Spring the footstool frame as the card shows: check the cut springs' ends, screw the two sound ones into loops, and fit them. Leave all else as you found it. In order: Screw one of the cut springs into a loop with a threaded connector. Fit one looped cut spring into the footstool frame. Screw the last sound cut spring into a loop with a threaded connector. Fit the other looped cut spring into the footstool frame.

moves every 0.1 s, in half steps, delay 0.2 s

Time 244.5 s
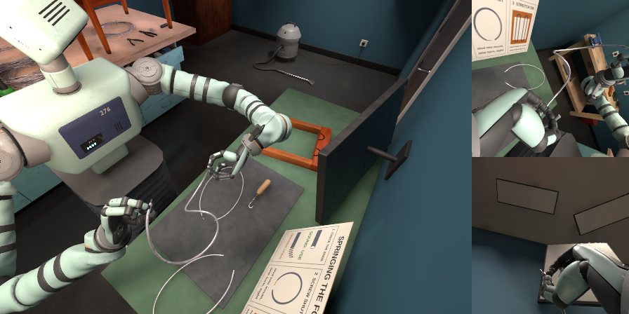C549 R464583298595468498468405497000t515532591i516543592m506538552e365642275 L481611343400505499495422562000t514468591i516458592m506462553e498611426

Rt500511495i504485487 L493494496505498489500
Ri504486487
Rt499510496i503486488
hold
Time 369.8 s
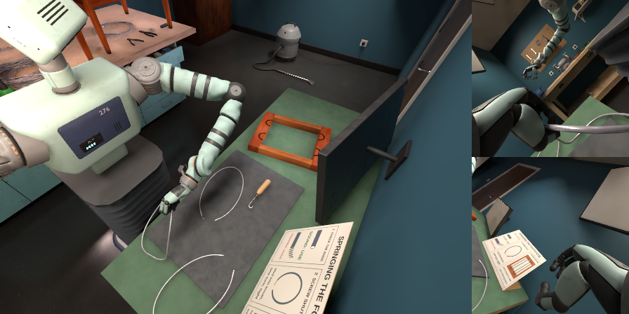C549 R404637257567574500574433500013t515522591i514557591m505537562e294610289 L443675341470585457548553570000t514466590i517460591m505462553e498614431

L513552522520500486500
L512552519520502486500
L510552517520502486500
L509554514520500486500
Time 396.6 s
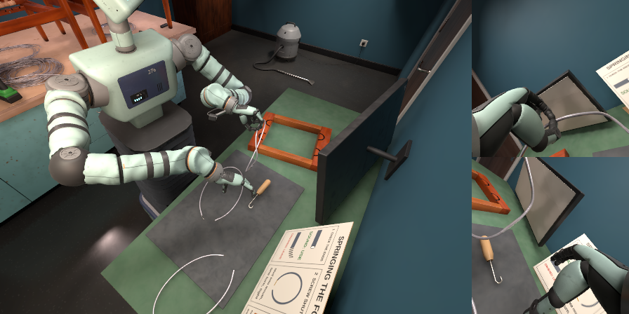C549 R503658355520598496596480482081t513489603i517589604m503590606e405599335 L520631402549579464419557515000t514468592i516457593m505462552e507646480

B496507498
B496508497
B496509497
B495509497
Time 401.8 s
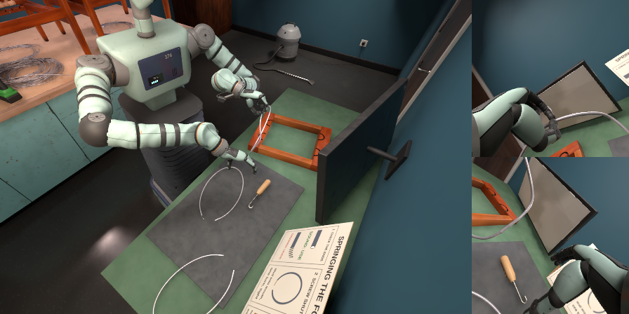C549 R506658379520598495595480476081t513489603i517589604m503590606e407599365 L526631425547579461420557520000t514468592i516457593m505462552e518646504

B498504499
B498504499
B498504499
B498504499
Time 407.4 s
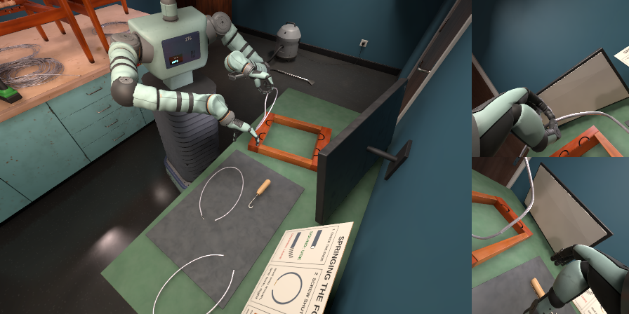C549 R511658415519598493592480467081t513489603i517589604m503590606e411599410 L535631459543579457423557527000t514468592i516457593m505462552e534646538

hold
B499502499
B498502500
B498502500
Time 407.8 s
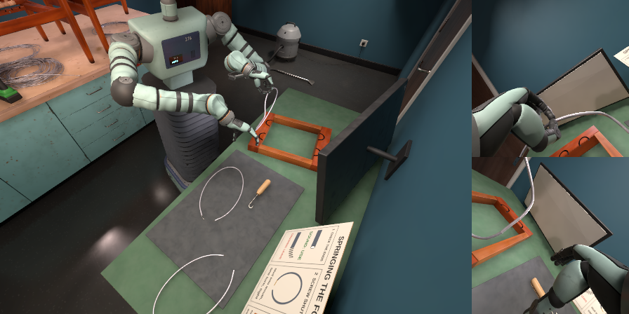C549 R511658415519598493592480467081t513489603i517589604m503590606e411599411 L535631459543579457423557527000t514468592i516457593m505462552e534646538

B499503499
B499503499
B498503499
B497503499
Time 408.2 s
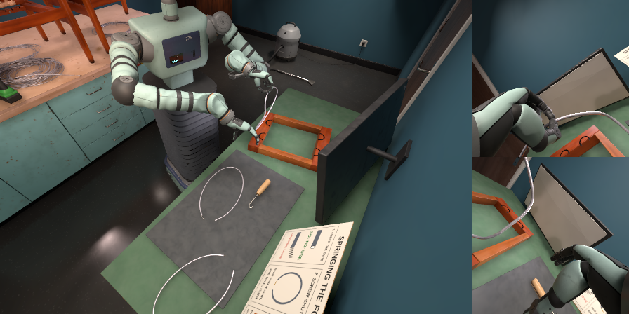C549 R511658417519598493592480467081t513489603i517589604m503590606e411599412 L535631460543579457423557528000t514468592i516457593m505462552e535646539

B498503499
B498504499
B497504499
B497504498
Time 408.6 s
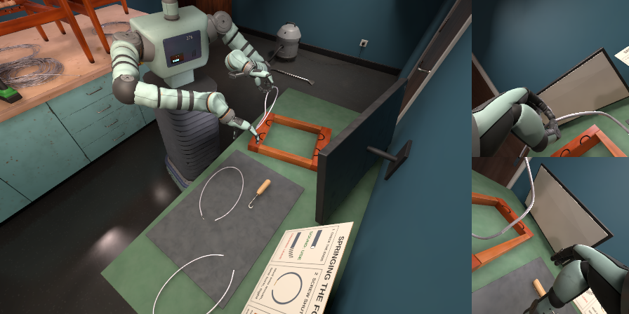C549 R511658418519598493592480467081t513489603i517589604m503590606e411599413 L536631462543579457423557528000t514468592i516457593m505462552e535646541

B498504498
B498504499
B497504499
B497504499
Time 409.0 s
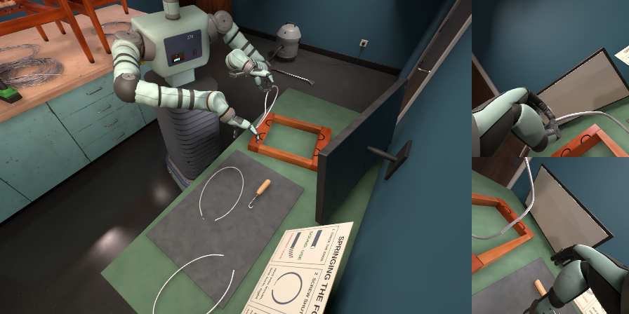C549 R511658420519598493592480466081t513489603i517589604m503590606e411599416 L536631463543579457423557528000t514468592i516457593m505462552e536646542

B497504499
B497505498
B497505498
B497504499
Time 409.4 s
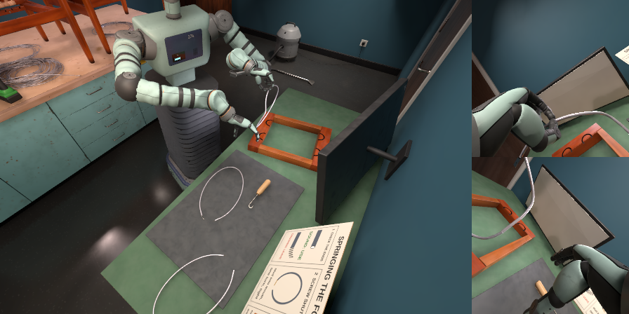C549 R511658421519598493592480466081t513489603i517589604m503590606e412599418 L536631465543579456423557528000t514468592i516457593m505462552e537646544

B497504499
B497504498
B497504498
B497505499
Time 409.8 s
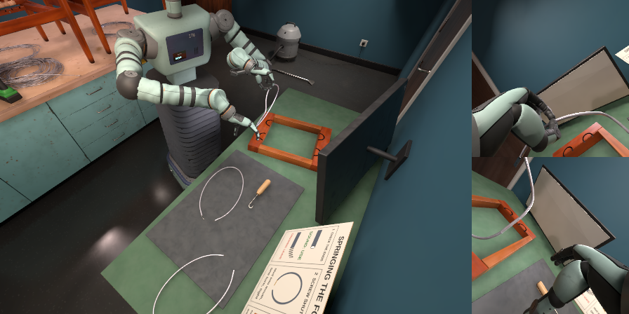C549 R512658423519598493592480465081t513489603i517589604m503590606e412599420 L537631467543579456423557529000t514468592i516457593m505462552e537646546

B497505499
B498504499
B498503499
B497503499
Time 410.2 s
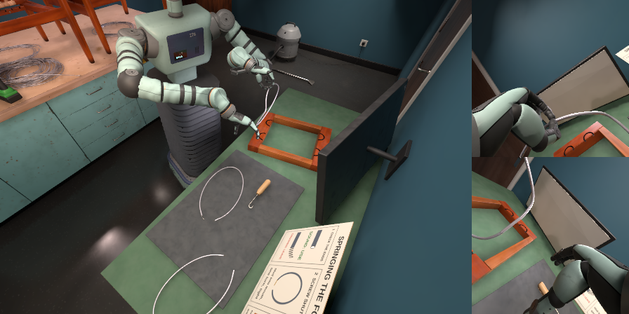C549 R512658425519598492591480465081t513489603i517589604m503590606e412599423 L537631468542579456423557529000t514468592i516457593m505462552e538646548

B498504499
B498504499
B498503499
B498503499
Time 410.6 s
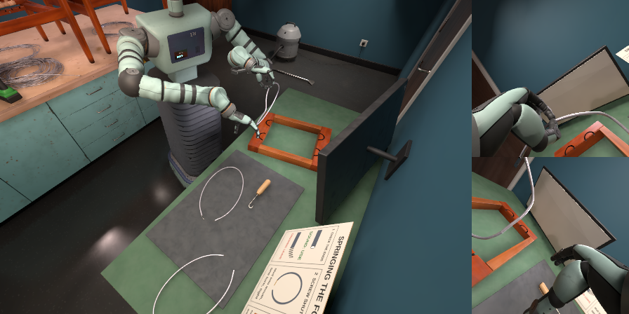C549 R512658427519598492591480465081t513489603i517589604m503590606e412599424 L538631470542579456423557529000t514468592i516457593m505462552e539646549

B498503499
hold
B499502499
hold
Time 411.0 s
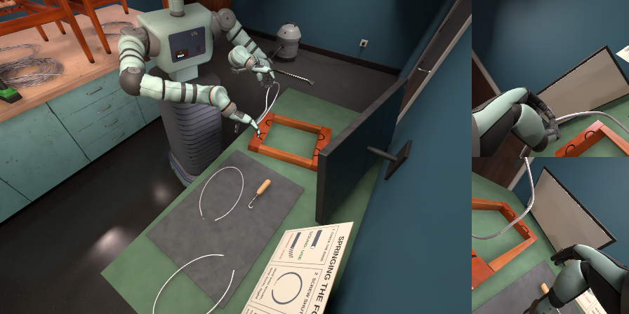C549 R512658428519598492591480464081t513489603i517589604m503590606e413599426 L538631471542579456423557530000t514468592i516457593m505462552e539646550

B499501499
B499501500
B499501500
B499501500
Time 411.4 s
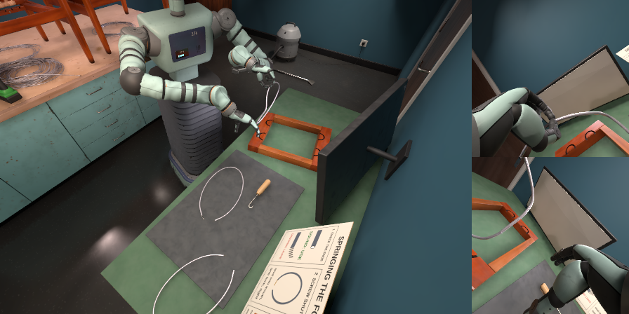C549 R512658428519598492591480464081t513489603i517589604m503590606e413599427 L538631471542579456424557530000t514468592i516457593m505462552e540646551

hold
B499502499
B493510496
B485523493
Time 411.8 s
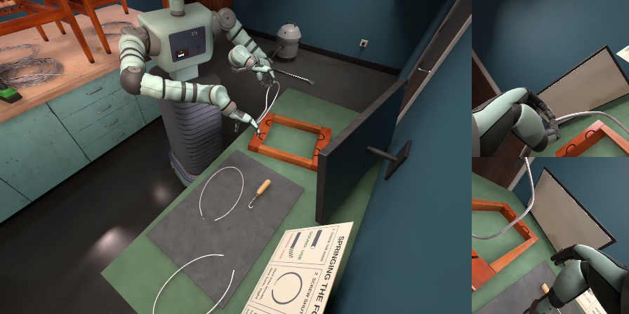C549 R512658429519598492591480464081t513489603i517589604m503590606e413599427 L538631472542579456424557530000t514468592i516457593m505462552e540646551

B479533490
B477536489
B480531490
B487520493
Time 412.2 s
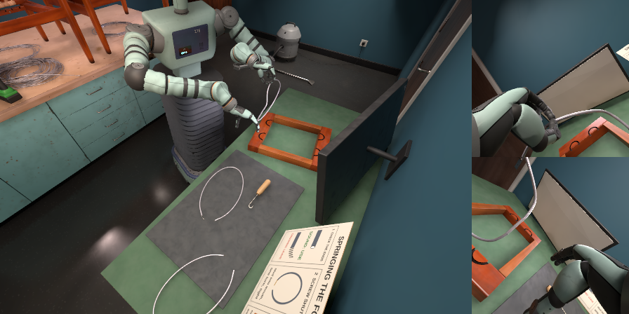C549 R514658439519598492590480462081t513489603i517589604m503590606e414598438 L541631481541579455424557532000t514468592i516457593m505462552e544647559

hold
hold
hold
hold
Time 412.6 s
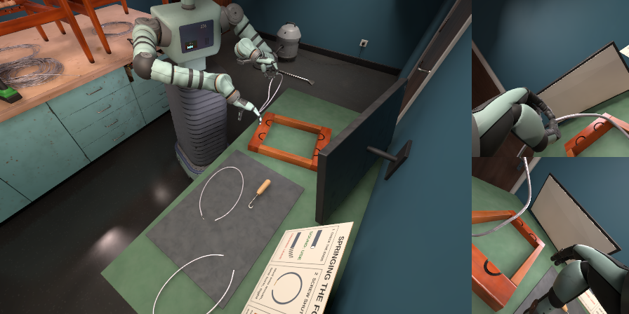C549 R516658446518598491590480461081t513489603i517589604m503590606e415599448 L543631488540579454425557533000t514468592i516457593m505462552e547646566

hold
hold
hold
hold
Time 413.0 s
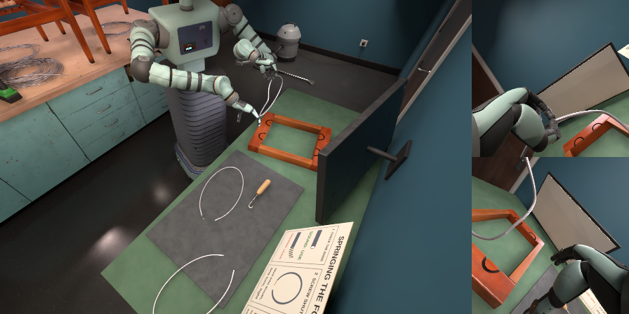C549 R515658446518598492590480461081t513489603i517589604m503590606e415599448 L543631488540579454425557533000t514468592i516457593m505462552e547646567

hold
hold
hold
hold
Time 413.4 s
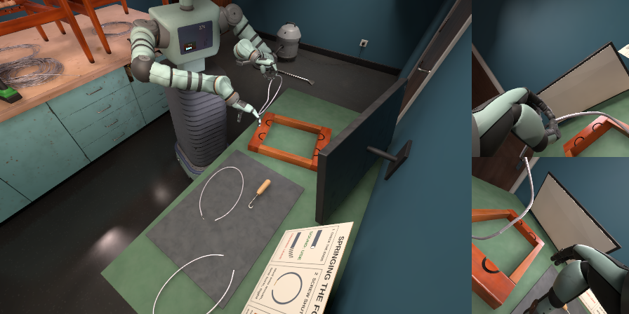C549 R515658445518598492590480460081t513489603i517589604m503590606e415599448 L543631487540579454425557533000t514468592i516457593m505462552e548646567

hold
hold
hold
hold
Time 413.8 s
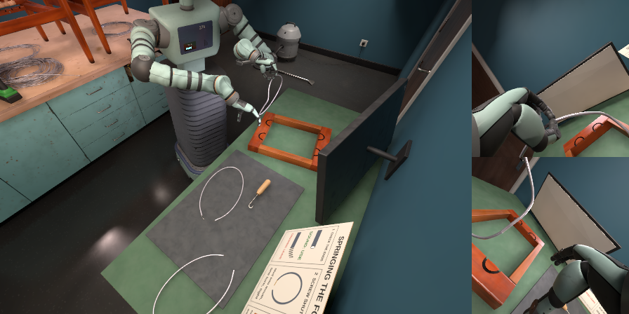C549 R515658446518598492590480461081t513489603i517589604m503590606e415599448 L543631488540579454425557533000t514468592i516457593m505462552e547646567

hold
hold
hold
hold
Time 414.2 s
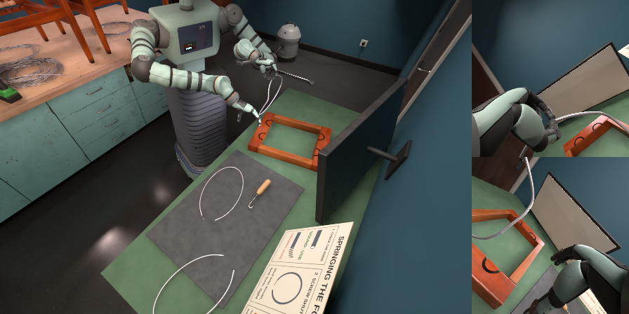C549 R515658446518598492590480461081t513489603i517589604m503590606e415599448 L543631487540579454425557533000t514468592i516457593m505462552e547646567

hold
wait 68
R498500501 L504520501501500502500
R496504501 L508546500501500504500
R498506500 L510554500501500504500e514498528
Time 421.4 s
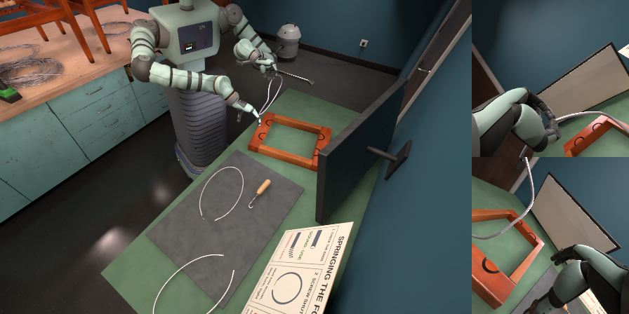C549 R515658446518598492590480461081t513489603i517589604m503590606e415599448 L543632487540579454425557533000t514468592i516457593m505462552e547646567

R498506500t500501501i501500501m500499500 L512550501503500505500e515494524
R496506501t500501500 L516546500504500507500e511494521
R496504501 L519540496504500509500e512490517
R496504501 L526536494503500511500e513486513
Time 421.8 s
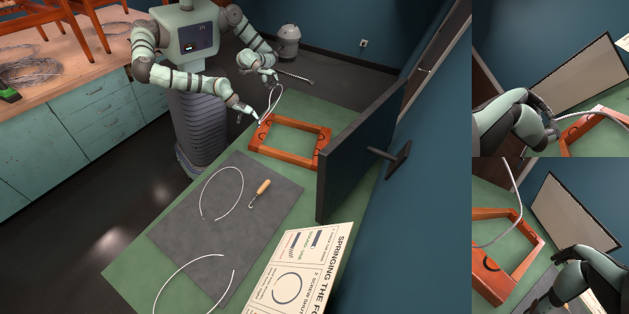C549 R515661445518598492590480461081t513489603i518589604m503589605e415600448 L546646487536582456422552534000t514468592i516457593m505462552e550646574

R496506499 L531534491505500512500e514484512
R498506500m500501500 L536532488505500512500e515482508
R498506501m500501500 L537532484503500511500e516480504
R496506501m500500499 L541534483504500509500
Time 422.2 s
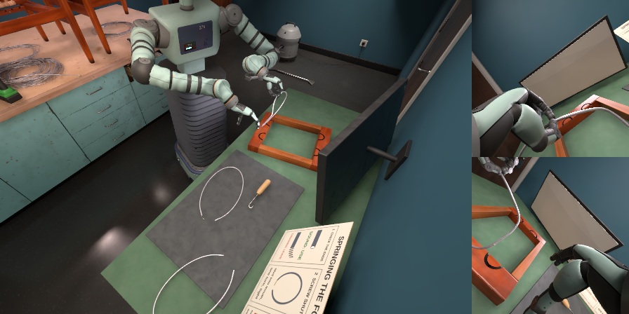C549 R514662445518598492590480460081t513490603i518589604m503589605e415601448 L552653485530586459418545535000t514468591i516457593m505462552e553644576

R496504499m500499500 L543534484504500509500
R496504499 L541532483504500509500
R498506501 L541532483504500509500
R498506501500498500500 L539534485502500509500
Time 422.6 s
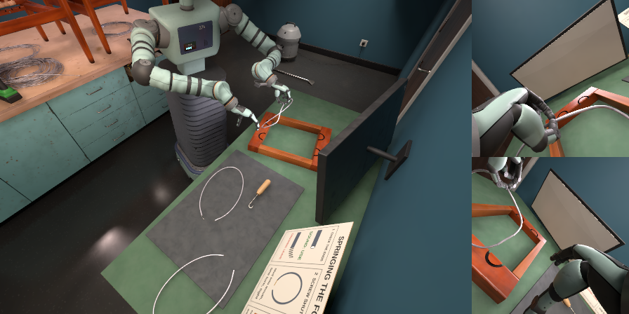C549 R514664444518598492590480461081t513490603i518589604m503589605e415602448 L562662481523590462415538536000t514468591i516457593m505462552e555640577

R496504501 L536538486502500509500
R496504499 L532538485502502507500
R496504499 L530536487502502507500e503490486
R496506501 L527536490502500507500
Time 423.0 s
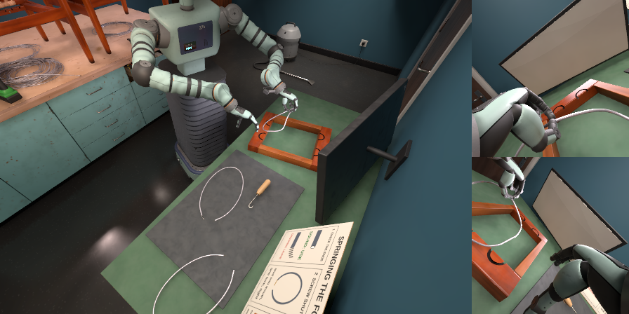C549 R514666444518598492590480461081t513490603i518589604m503588605e414603448 L570671477517592464412531537000t514468591i516457593m505462552e556639576

R496506501 L523536491503500505500
R496506501 L521534491501500504500
R496504501 L518532492501500502500
L509518496
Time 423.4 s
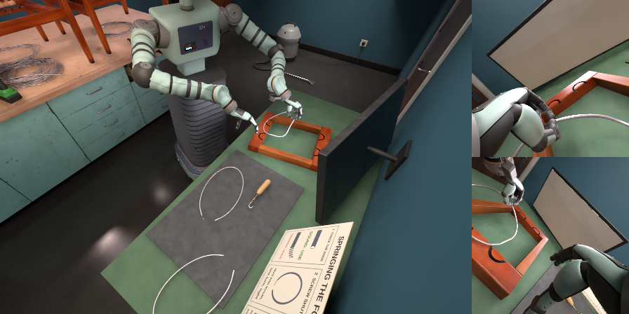C549 R513668444518598492590480461081t513490603i518589604m503588605e414605448 L577680475512593466411526538000t514468591i516457593m505462552e556638574

hold
hold
hold
hold
L498496501
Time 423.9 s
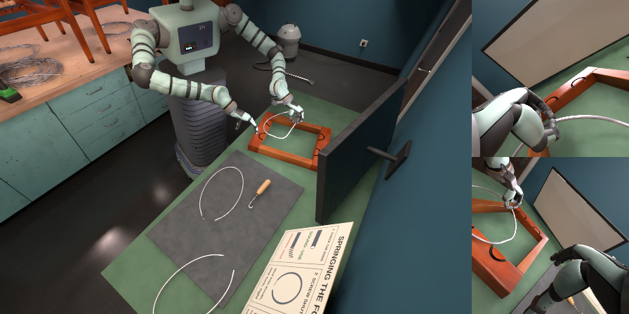C549 R513669444518598492590480461081t513490603i518589604m503588605e414606448 L579684474512594467411525539000t514468591i516457593m505462552e555638572

L496496501
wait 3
R495496503 L497496503
R493496504 L495496505 B502501500
R490498506 L490496506 B504502500
R490500508 L490498506500500502500 B505502500
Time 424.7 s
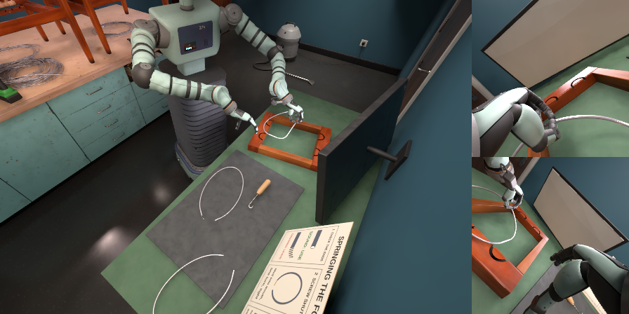C549 R513668444518598492590480461081t513490603i518589604m503588605e414605448 L578684474512594467411525539000t514468591i516457593m505462552e555639572

R487498509 L488498507 B506502500
R483496510 L483496510 B508503500
R481498512 L481496512 B509504500
R480498514 L480498514 B510504500
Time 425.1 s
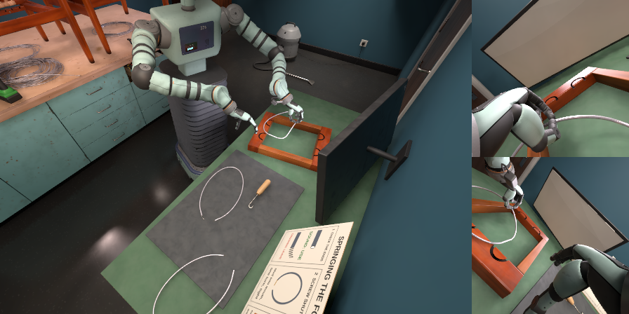C549 R513668444518598492590480461081t513490603i518589604m503588605e414606447 L578684474511594467411524538000t514468591i516457593m505462552e557639572

R478498515 L480498516e500500508 B511504500
R476498515 L478498515e500500508 B512505501
R475498517 L475498517e498506508 B513505501
R475498517 L475498517 B514505500
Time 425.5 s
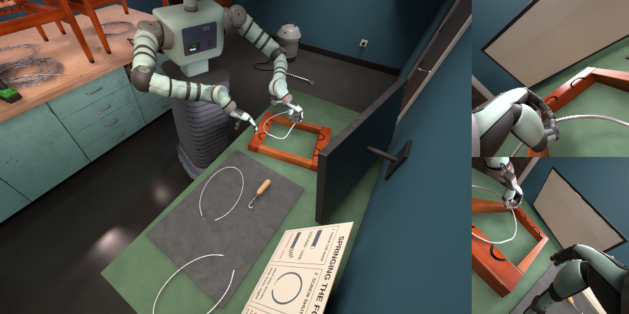C549 R512669444519598492590480461081t513490603i518589604m503588605e414606443 L578684474511594467411524538000t514468591i516457593m505462552e561640572

R473496518502500500500 L473496516 B514506500
R471496518 L471496518 B515506500
R472496520 L471496520 B515506500
R472498520 L471498518 B515506500
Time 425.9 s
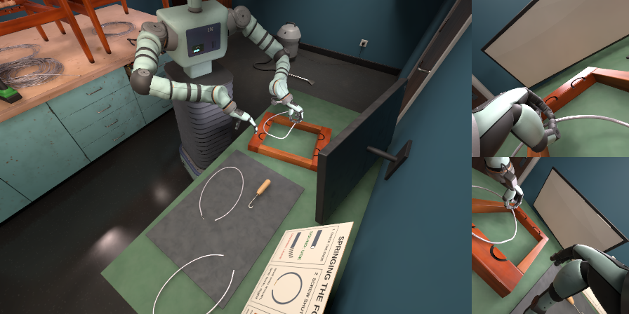C549 R512669444518598492590480461081t513490603i518589604m503588605e414607439 L578684474511594467411524538000t514468591i516457593m505462552e566642571

R471498520 L471498518 B515506500
R471498518e482496500 L471498518 B515506500
R473498518e484498500 L473496518 B514505500
R473498518e484500500 L475496519 B514505500
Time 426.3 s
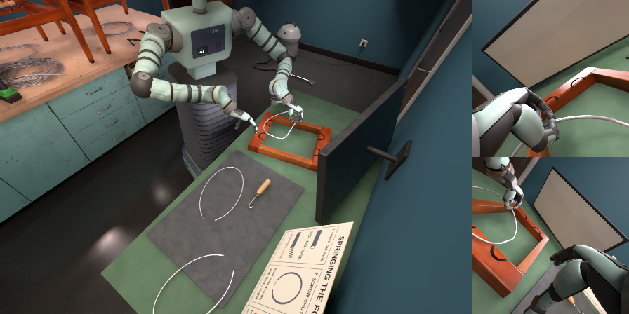C549 R512668444518598492590480461081t513490603i518589604m503588605e415608435 L578684474511594467411524538000t514468591i516457593m505462552e570645570

R473498518 L473496516 B513505500
R475498517 L476498515e497504505 B513505500
R478496515 L478498515 B512505501
R480496516 L480498514500502500500 B511504501
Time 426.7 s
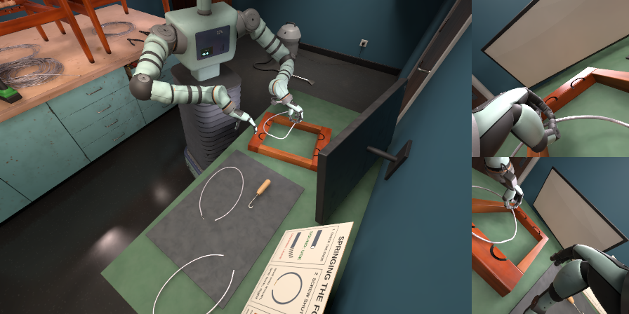C549 R512669444518598492590480461081t513490603i518589604m503588605e416607431 L578684474511594467411524538000t514467591i516457593m505462552e574648569

R482498514 L483498512 B509504500
R483498510500502500500 L483496510 B508504500
R485496511 L485496511 B507503500
R487496509 L487496509 B506502500
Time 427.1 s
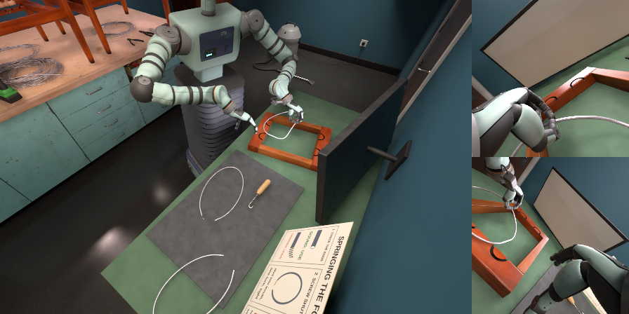C549 R512669444518598492590480461081t513490603i518589604m503588605e417608429 L578684474511594467411524539000t514467591i516457593m505462552e578649568

R490498506 L490496506 B505501500
R493498504 L493498504 B503501500
hold
L497496503
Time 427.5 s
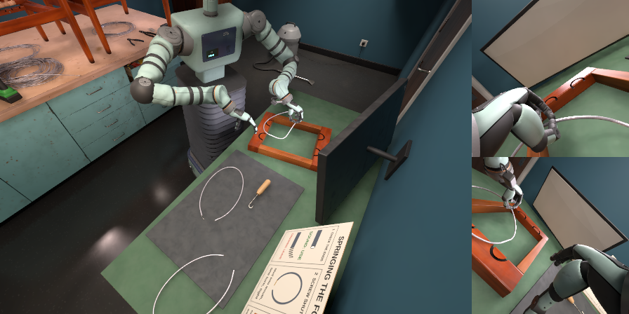C549 R512669444518598492590480461081t513490603i518589604m503588605e418608427 L578684473511594467411524539000t514467591i516457593m505462552e579650568

hold
hold
hold
R516508529t500501501
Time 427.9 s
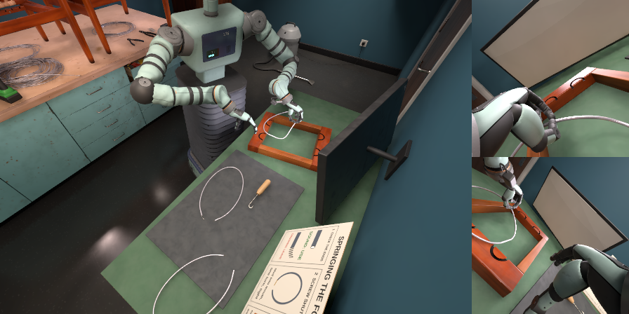C549 R512668444518598492590480461081t513490603i518589604m503588605e418608427 L578684474511594467411524539000t514467591i516457593m505462552e579650568

R533518558499500498500i500499501m500499500
R539522567
R539522567499500498500
R539520567e562546517
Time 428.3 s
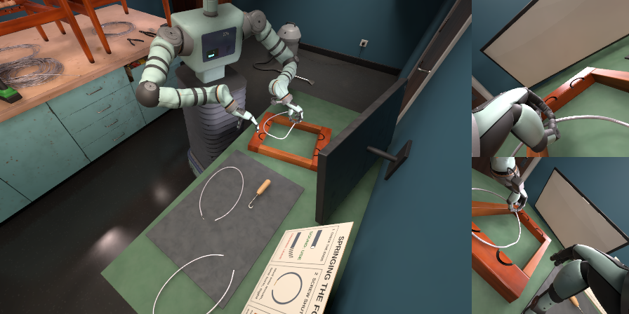C549 R516671450519598492590479461081t513491604i518589604m503588605e423613428 L578684474511594467411524539000t514467591i516457593m505462552e579650568

R537522567499498498500t500501500i500501500m500499500e563544521
R534520562e555544526
R531518559t500502501i499500500m500498500e551542529
R526516554i500499500e545536527
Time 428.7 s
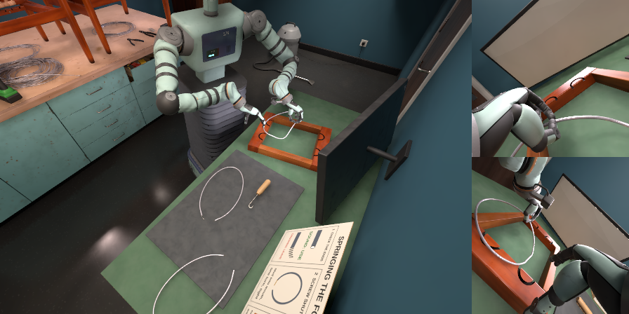C549 R525677465520598491590478461081t513492604i518586605m503588605e437625432 L578684474511594467411524539000t514467591i516457593m505462552e579650568

R519514548i500498500m500498500e537530525
R518512545t500506501i500499500m500499500e535526525
R516512545t500502500i500498500m500498500e533524526
R516512545502500500500t500505501i500496501e530524528
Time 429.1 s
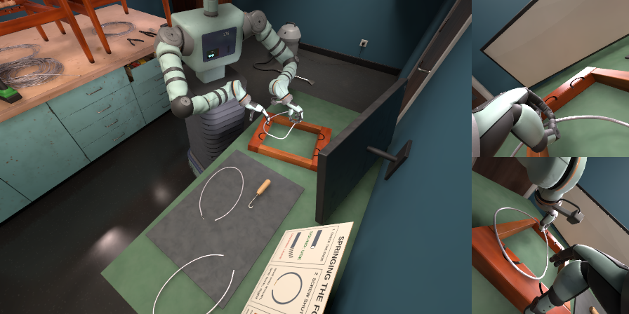C549 R531681477520598491590478462079t513493604i518585605m503586605e447633438 L578684474511594467411524539000t514467591i516457593m505462552e579650568

R516510543t500511501i500491501m500496500e530522530
R516510543t500501500i500499500m500499500e532520530
R515510541500500500500t500508500i500496500m500497500
R508506525t500494499i500504499m500499500
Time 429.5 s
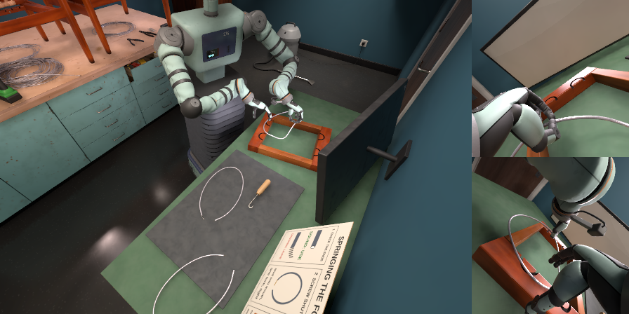C549 R535684486520598492590478461070t513499605i518580606m503583605e455639445 L578684474511594467411524539000t514467591i516457593m505462552e579650568

Rm500499500
R498498501500500500500m500501500
hold
L496498499
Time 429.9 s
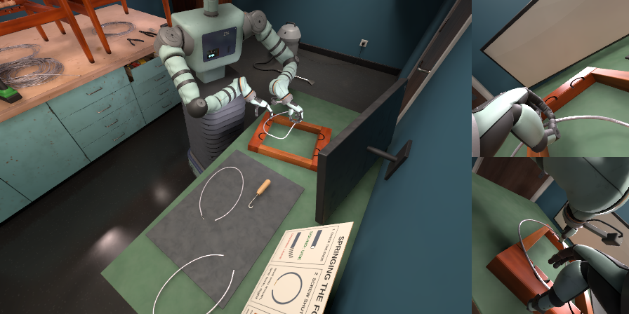C549 R538686492520598492590479461069t513500605i518581606m503581605e458642449 L578684474511594467411524539000t514467591i516457593m505462552e579650568

R498496500 L489500493
L483504486
L481506483
L481506485
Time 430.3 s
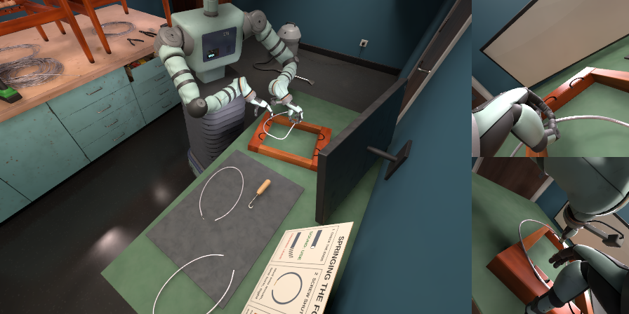C549 R538686492519598492590479461072t513497605i518582605m503582605e458642449 L577684473511594467411524539000t514467591i516457593m505462552e579651567

L488502491
L495498497500498500500
L498496501
hold
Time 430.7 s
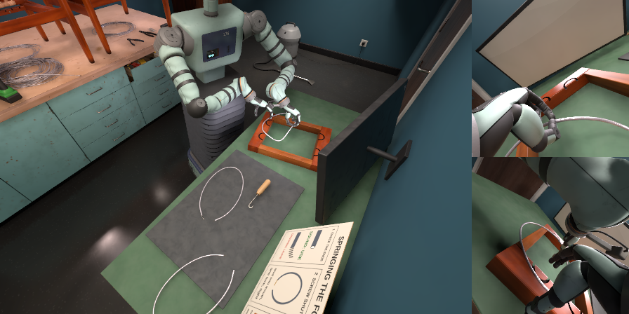C549 R538686492519598492590479461072t513497605i518582605m503582605e458642449 L574686470511594467411524539000t514467591i516457593m505462552e576653563

R498498501
R500508508499500498500
R504518515499500496500t500499500
R508522518497500495500
